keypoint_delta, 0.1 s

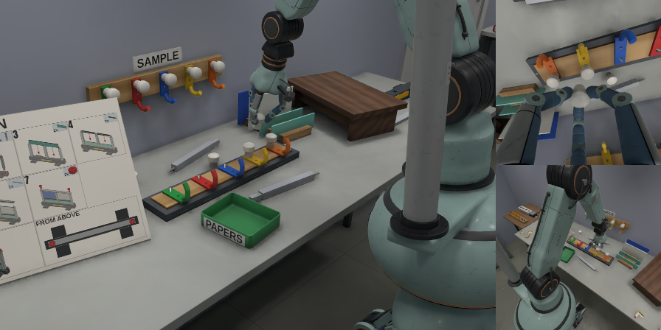R 51 515 1245, -16 97 17, -99 -15 -4, 25, tips 0 -18 147, 18 12 147, -18 11 146. Base. Camera 662, 2 47 88, 100 -4 0

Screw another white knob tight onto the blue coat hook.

R489496492482495509517505485t500516492i479486488m518489490 B500500500
